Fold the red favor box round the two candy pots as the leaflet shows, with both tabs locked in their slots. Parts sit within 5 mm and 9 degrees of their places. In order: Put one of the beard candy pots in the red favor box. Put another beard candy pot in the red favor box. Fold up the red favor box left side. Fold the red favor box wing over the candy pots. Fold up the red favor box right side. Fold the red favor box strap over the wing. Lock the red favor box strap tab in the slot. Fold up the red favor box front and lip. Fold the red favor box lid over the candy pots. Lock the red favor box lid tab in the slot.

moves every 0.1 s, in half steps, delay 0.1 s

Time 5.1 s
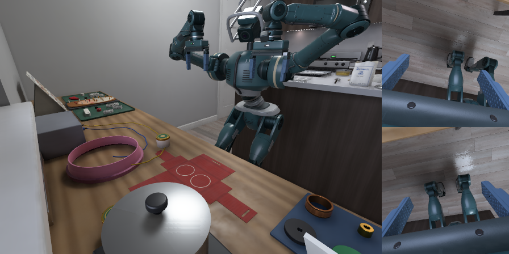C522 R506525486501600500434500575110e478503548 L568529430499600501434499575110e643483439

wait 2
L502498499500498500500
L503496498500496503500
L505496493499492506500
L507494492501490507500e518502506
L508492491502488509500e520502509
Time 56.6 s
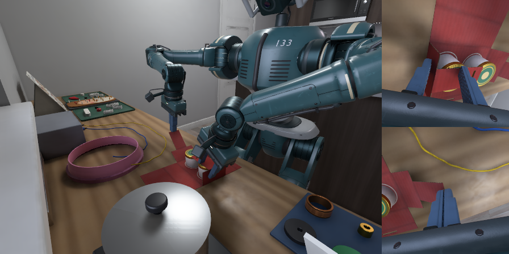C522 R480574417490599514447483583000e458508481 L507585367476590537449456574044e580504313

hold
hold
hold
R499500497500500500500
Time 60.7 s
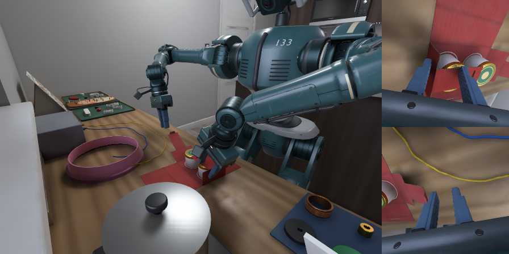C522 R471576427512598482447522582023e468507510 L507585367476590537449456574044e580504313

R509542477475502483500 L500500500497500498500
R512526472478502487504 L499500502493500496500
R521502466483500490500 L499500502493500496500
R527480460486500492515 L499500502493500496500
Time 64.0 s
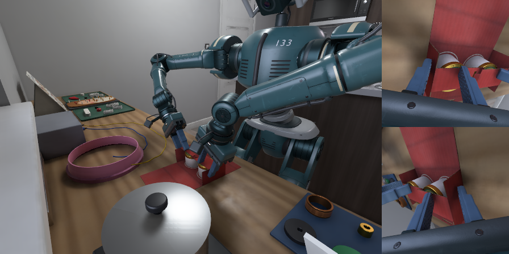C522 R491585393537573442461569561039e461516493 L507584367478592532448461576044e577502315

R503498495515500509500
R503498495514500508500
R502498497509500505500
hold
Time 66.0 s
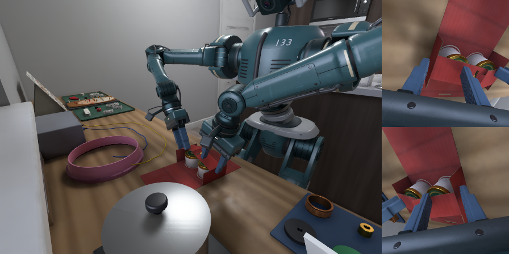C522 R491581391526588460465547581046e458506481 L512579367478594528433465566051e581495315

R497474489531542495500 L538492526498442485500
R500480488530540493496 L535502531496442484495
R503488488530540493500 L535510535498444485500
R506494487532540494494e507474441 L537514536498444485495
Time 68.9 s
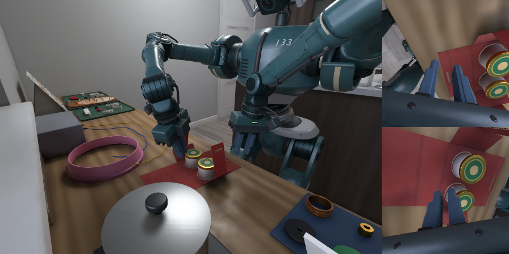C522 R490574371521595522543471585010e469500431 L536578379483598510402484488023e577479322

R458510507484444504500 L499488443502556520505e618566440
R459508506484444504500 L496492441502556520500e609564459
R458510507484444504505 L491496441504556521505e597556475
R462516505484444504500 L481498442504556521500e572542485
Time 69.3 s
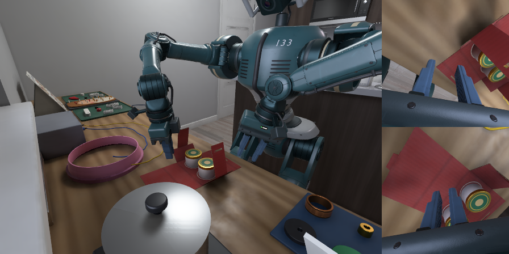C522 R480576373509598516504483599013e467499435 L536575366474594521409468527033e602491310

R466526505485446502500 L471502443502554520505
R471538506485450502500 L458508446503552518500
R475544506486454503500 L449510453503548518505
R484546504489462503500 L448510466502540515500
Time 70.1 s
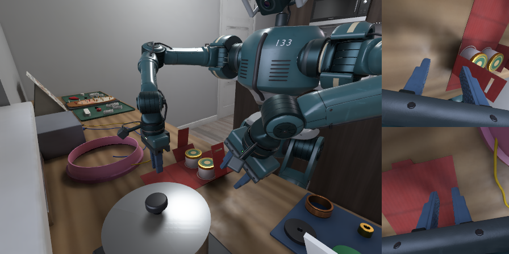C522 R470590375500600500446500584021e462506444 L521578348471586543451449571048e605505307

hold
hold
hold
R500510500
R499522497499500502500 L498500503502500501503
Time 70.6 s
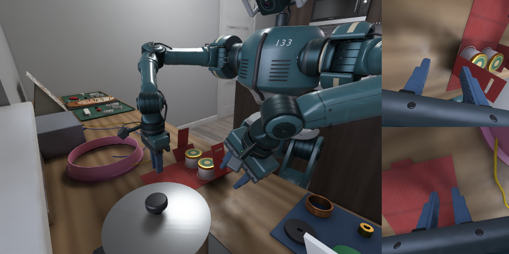C522 R470590375500600500445500584021e462507444 L521578348471586542451449571048e605505307

R498524499 L481500524505500503500
R500518500 L466500545509500508509e468504502
R500510500 L460504555511500509500
L460508555510500506505
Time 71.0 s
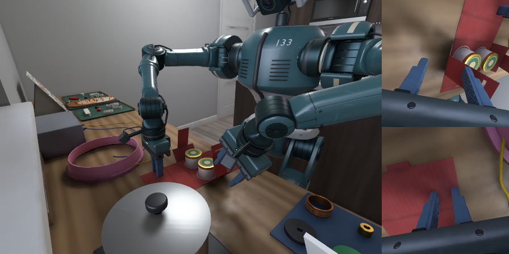C522 R470594374499600500445500584021e462508443 L517578353469584545453445569059e602506307

L466516549507500504500
L470518542503500502495
L479520531497500498500
L486518519491500495496e461482511
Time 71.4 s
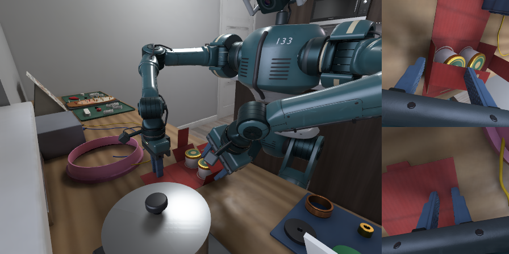C522 R470594374499600499445500584021e462508443 L509581364466580550455440566059e592509309

L493510508
L497504501
hold
hold
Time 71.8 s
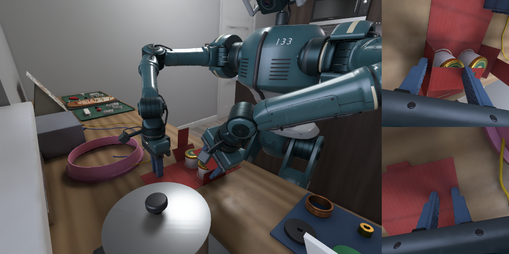C522 R470594374499600500445500584021e462508443 L508583367468583547453444568055e587507311

L498504503490500494500
L494506506481500486500
L493508508477498484500
R499502502 L493508503478498487500
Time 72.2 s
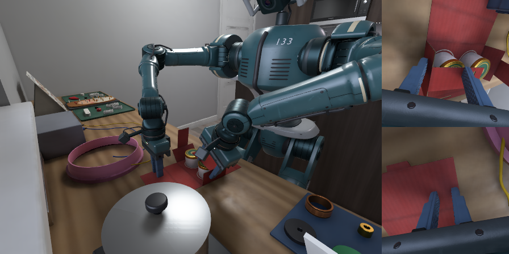C522 R470594374499600500445500584021e462508443 L507584367472587541451451572055e582504313

R492466509498500499500 L496508500486500492500
R483426520495500497504 L498508499
R475416537486500492500
R470432554481500486508
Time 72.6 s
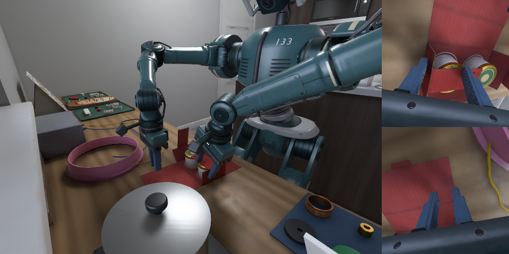C522 R468586376501600498446502584025e461504448 L506585368478592531448462576055e575500316

R472452570474500482500
R482470580469498479507
R505486585469498479500
R530496581470500480506
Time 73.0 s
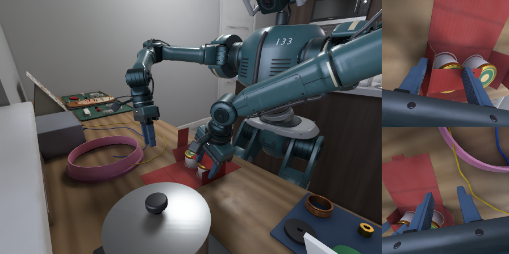C522 R463575391513597478447525581040e458503477 L506585368478592532448461576055e575500316

R553508572474500482500 L502506501
R564518560479500485500
R561520542487500490500
R551516524494500494500
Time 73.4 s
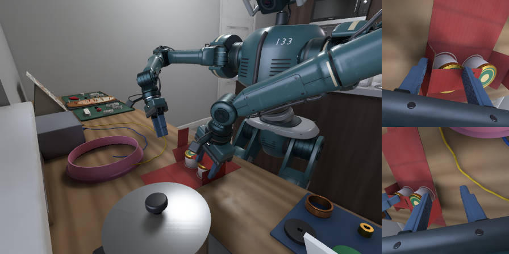C522 R473576407525588459451548573046e464510503 L506585368478592532448461576055e575500316

R529510510498500496500
R508504502499500497503
hold
hold
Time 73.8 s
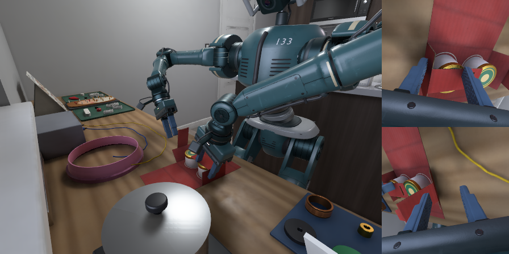C522 R480578411528586456453552572049e466511507 L506585368478592532448461576055e575500316

R500500500
Re499492497 Le496502502
hold
hold
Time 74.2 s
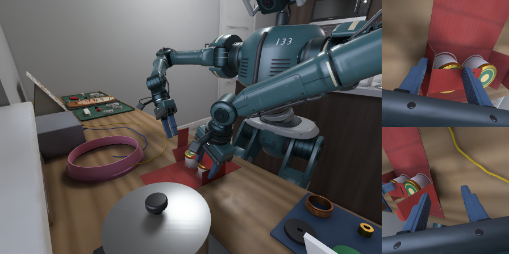C522 R480578411528586457453552572049e466510507 L506585368478592532448461576055e575500316

hold
R517502475497500498503 L500504500
R534504448492500493511 L500500500501502498500
R539508439491502492500
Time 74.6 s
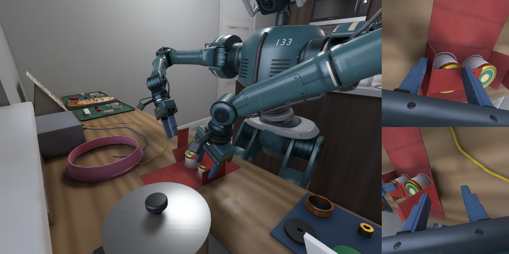C522 R481578409529585456454553571052e465510505 L506585368478592531448462576055e575500316

R537510443490502494505 L500500500497500498500
R534512448493500496500 L499498502495500497500
R527516456497500498493e483502450 L499500502495500497500
R519516469497500498500e490500463 L499502502
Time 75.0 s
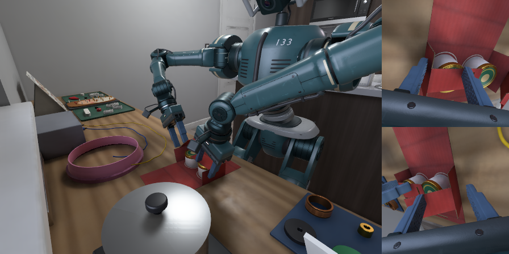C522 R489580396532581451457559568065e461512494 L506585369480593530447464577055e574499317

R512514484e495506481 L502506501
Re498502492
R501504498
hold
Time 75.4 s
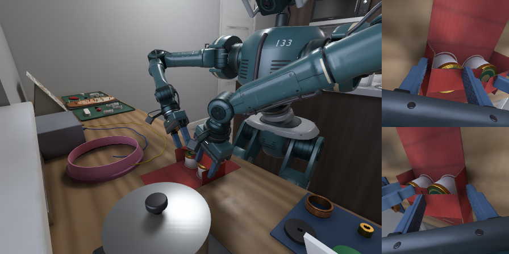C522 R492583391533580449457561567065e459513488 L506585369480593529447464577055e573499317

R500500500500500500497
hold
hold
hold
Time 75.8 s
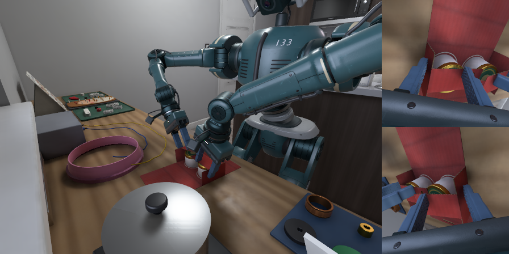C522 R492583391533580449457561567056e459513488 L506585369480593529447464577055e573499317

R497504501497500498500
R497510501493500496500
R499512502491500495500
R499510502493500496500
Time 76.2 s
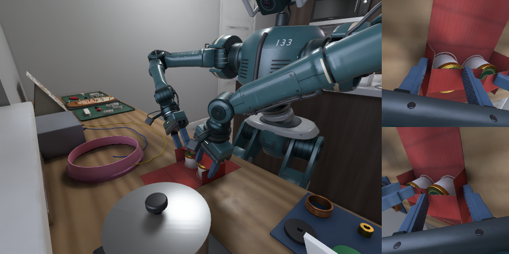C522 R492584391534578447458563565056e460514489 L506585369480593530447464577055e573499317

R499506502497500498500
hold
hold
R501500498505500503500
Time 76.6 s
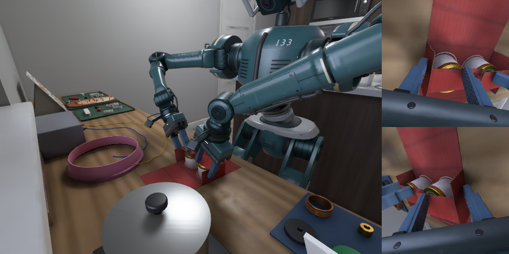C522 R492585391536575445459566563056e460515491 L506585369480593530447464577055e573499317

R502500497509500508500
R503502495514500511500
R503502495517500510500
R503500495517500510500
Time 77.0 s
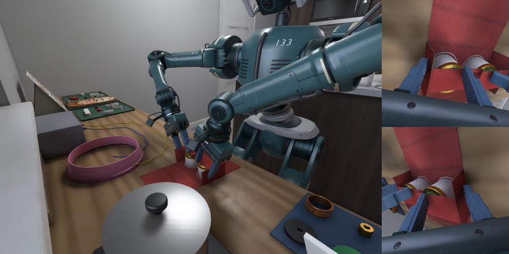C522 R492585391532580450456560567057e459513487 L506585369480593529447464577055e573499317

R503500495517500510500
R500502496514500508500
R499502497510500506500
hold
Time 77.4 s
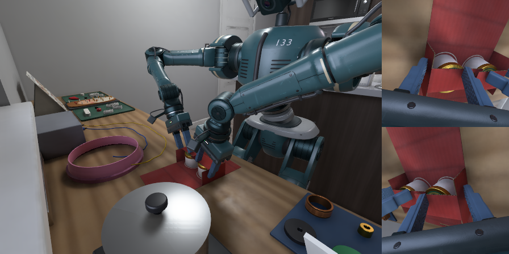C522 R493585390526587459452549573058e458510480 L506585369480593530447464577056e573499317

R498504499
hold
hold
R497502501498500499500
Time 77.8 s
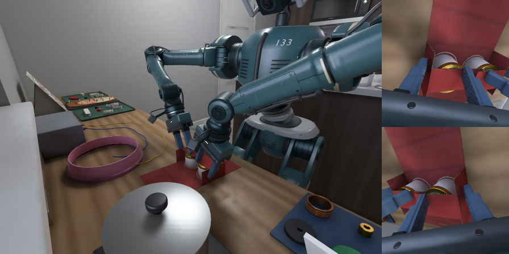C522 R493584390525589461452547574057e458509478 L506585369480593529447464577056e573499317

R496502502491500495500
R497506505484500488500
R496508507481500486500
R497506505486502492500
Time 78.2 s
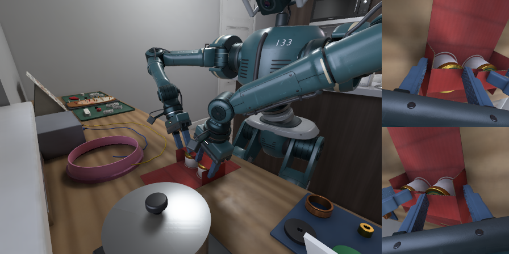C522 R493585390529585455454553571056e458512483 L506585369480593530447464577056e573499317

hold
hold
hold
R499500497505498503500
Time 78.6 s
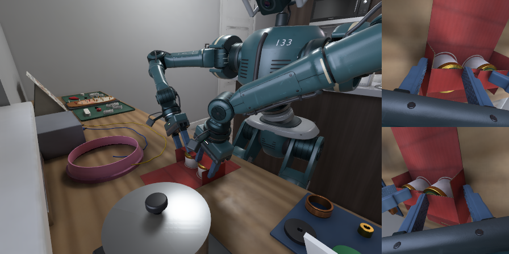C522 R492586391532581450457559568056e459514487 L506585369480593530447464577056e573499317

R500498496512498507500
R502498497514500508500
R502500497512500507500
R502498497509500505500
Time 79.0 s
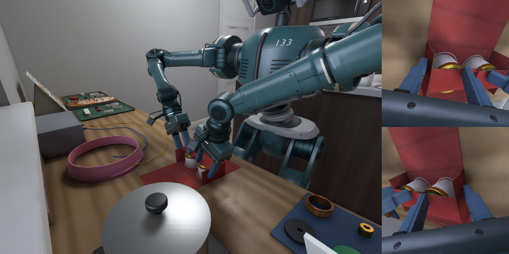C522 R493585390529585456454553571056e458512483 L506585369480593530447464577056e573499317

R501498498506500506500e499484478
R501500498504500505500e498490487
Re500498493
R500500500
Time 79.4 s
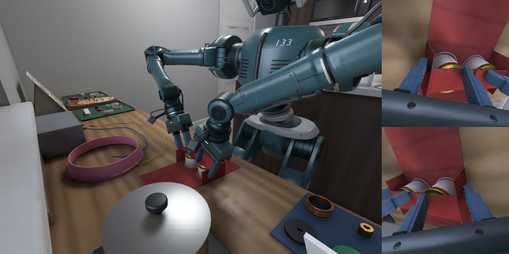C522 R493585390525588460452547574056e458509479 L506585369480593530447464577056e573499317

hold
hold
R501500498503500499500
R501500498506500501500
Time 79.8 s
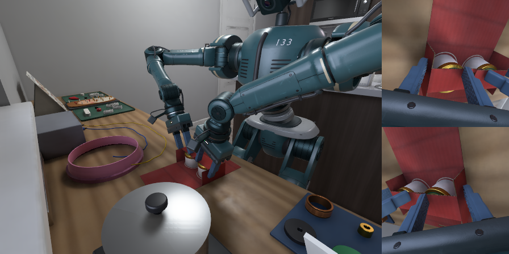C522 R493585390525588460452547574056e458509479 L506585369480593530447464577056e573499317

R501500498505500503500
R501504498
R500506500
R500508500
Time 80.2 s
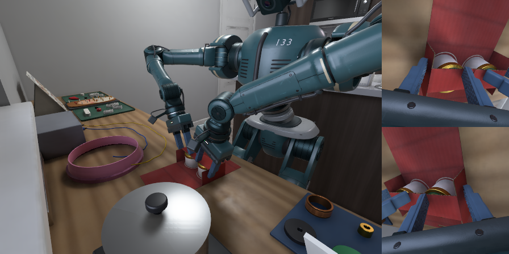C522 R493585390524590463451544576057e458509476 L506585369480593529447464577055e573499317

hold
R500508500502500501500
hold
hold
hold
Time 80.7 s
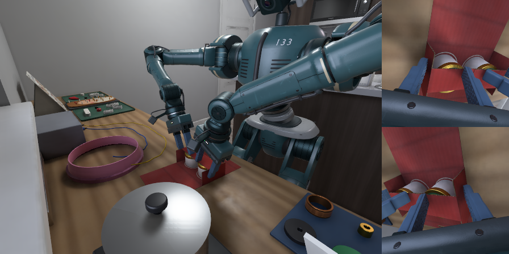C522 R493586389524590463451544575057e458509477 L506585369480593529447464577055e573499317

R501508498
hold
R501508498502500501507
R497504501
R496500502
R495494504500500500500
R496492507
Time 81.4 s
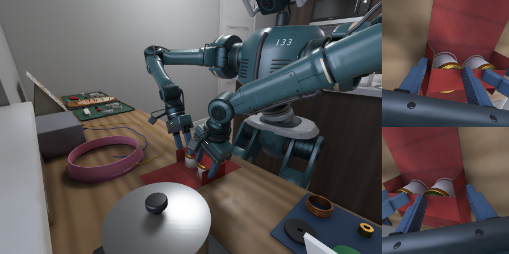C522 R493586390524590463451544576064e458509477 L506585369480593530447464577055e573499317

hold
hold
hold
R495496504500500500507 L503498495500500500507
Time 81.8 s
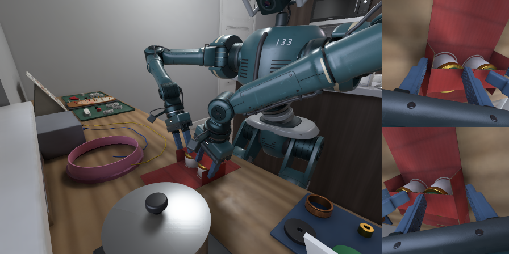C522 R492585391524590463451544575064e458508478 L506585369480593529447464577055e573499317

R493490508503502499503 L510488492500496500504
R493480503511518497500 L525470494499476495500e519458500
R493472496522534495493 L540456499498454487495
R494468491526540495493 L545460506498444485495
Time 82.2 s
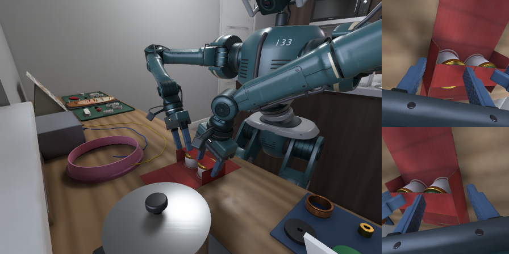C522 R491582391523591465456542580067e458507479 L509582368479594528441465573059e576495317

R495470490528540496493e501464456 L543476514497444486495
R496476491529540494493e503466453 L539492524497444486495
R499480490527542493493e505474454 L538502530498442485495
R502486489526542495493e505480456 L536510533498444485495
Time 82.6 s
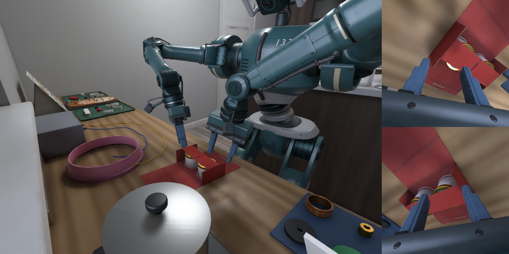C522 R490576389518596479485524596053e458500470 L518576371480597517413475542049e577482321

R505492489526540495493e508484449 L535512535497444486495
R507498488527540493493 L537514536497442486495
R509500489527542493493 L536514538497442486495e458482542
R510502487526542495493 L530516539498444487495e457488544
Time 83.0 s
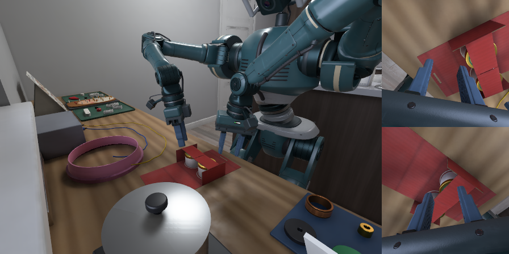C522 R491573387518598493517504598039e460496459 L526578379487599508401486502039e569476329

R511500486526540495493 L524516538498444487495
R512502484526540495493 L518518536498448487495
R517504480526542495493 L510522534497454489495
R524506475527542493493 L501524529498462492495
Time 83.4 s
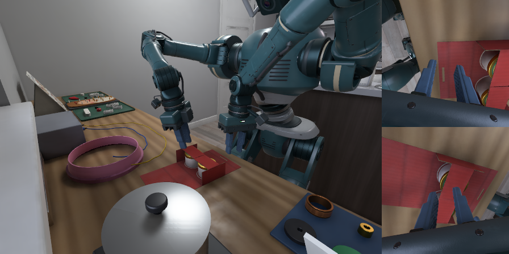C522 R494574384522597507546483587025e462496449 L532582387495600503408496462029e560475338

R532510470527540493493 L498522522499474495495
R537514466524536496493 L498512511499486497495
R537518466521532496494 L499504502501496498495
R531518472516526496496 L500500500500500500495
